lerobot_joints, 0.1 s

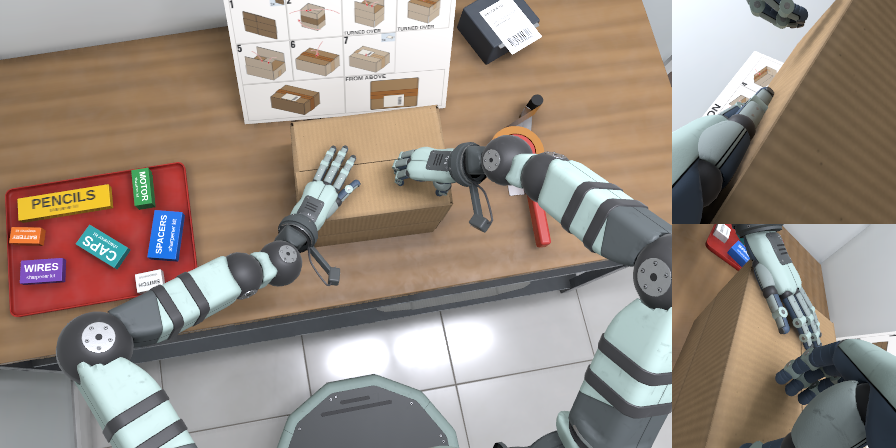R joints 138 22 13 100 -11 -24 -63, 533 -146 219, 1 0 -100, 50 87 1, 54, tips 12 6 105, 17 73 105, 3 73 106, -10 73 102. L joints 96 31 60 106 5 34 -73, 559 2 144, 35 -24 -91, -74 52 -42, 26, tips 48 -87 62, 24 -122 80, 4 -131 83, -14 -123 80. Torso joints 782. Base. Camera 231 59 1222, 25 -5 -97, -18 -98 1
{"right_j1.pos": 137.8, "right_j2.pos": 21.6, "right_j3.pos": 12.7, "right_j4.pos": 100.0, "right_j5.pos": -10.6, "right_j6.pos": -23.6, "right_j7.pos": -63.0, "right_grip.pos": 67, "right_thumb_x.pos": 12.3, "right_thumb_y.pos": 6.3, "right_thumb_z.pos": 104.7, "right_index_x.pos": 17.5, "right_index_y.pos": 72.6, "right_index_z.pos": 105.4, "right_middle_x.pos": 3.1, "right_middle_y.pos": 72.6, "right_middle_z.pos": 105.8, "right_ring_x.pos": -10.1, "right_ring_y.pos": 73.2, "right_ring_z.pos": 101.9, "left_j1.pos": 95.8, "left_j2.pos": 31.5, "left_j3.pos": 59.8, "left_j4.pos": 106.4, "left_j5.pos": 5.0, "left_j6.pos": 34.5, "left_j7.pos": -73.0, "left_grip.pos": 33, "left_thumb_x.pos": 47.7, "left_thumb_y.pos": -87.5, "left_thumb_z.pos": 61.5, "left_index_x.pos": 23.7, "left_index_y.pos": -121.7, "left_index_z.pos": 79.7, "left_middle_x.pos": 4.2, "left_middle_y.pos": -130.8, "left_middle_z.pos": 83.2, "left_ring_x.pos": -14.2, "left_ring_y.pos": -122.9, "left_ring_z.pos": 79.9, "t1.pos": 781.6, "forward.pos": 0.0, "left.pos": 0.0, "turn_left.pos": 0.0}

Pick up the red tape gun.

{"right_j1.pos": 142.4, "right_j2.pos": 22.8, "right_j3.pos": 8.9, "right_j4.pos": 101.5, "right_j5.pos": -11.2, "right_j6.pos": -25.0, "right_j7.pos": -68.6, "right_grip.pos": 57, "right_thumb_x.pos": 12.8, "right_thumb_y.pos": 12.3, "right_thumb_z.pos": 104.7, "right_index_x.pos": 17.5, "right_index_y.pos": 68.0, "right_index_z.pos": 105.4, "right_middle_x.pos": 3.1, "right_middle_y.pos": 69.2, "right_middle_z.pos": 105.7, "right_ring_x.pos": -10.1, "right_ring_y.pos": 69.0, "right_ring_z.pos": 101.9, "left_j1.pos": 95.5, "left_j2.pos": 31.1, "left_j3.pos": 59.6, "left_j4.pos": 105.5, "left_j5.pos": 7.0, "left_j6.pos": 33.9, "left_j7.pos": -71.8, "left_grip.pos": 13, "left_thumb_x.pos": 46.1, "left_thumb_y.pos": -86.3, "left_thumb_z.pos": 63.5, "left_index_x.pos": 21.3, "left_index_y.pos": -113.4, "left_index_z.pos": 88.5, "left_middle_x.pos": 2.2, "left_middle_y.pos": -125.3, "left_middle_z.pos": 89.2, "left_ring_x.pos": -16.1, "left_ring_y.pos": -119.9, "left_ring_z.pos": 83.8, "t1.pos": 781.0, "forward.pos": 0.0, "left.pos": 0.0, "turn_left.pos": 0.0}
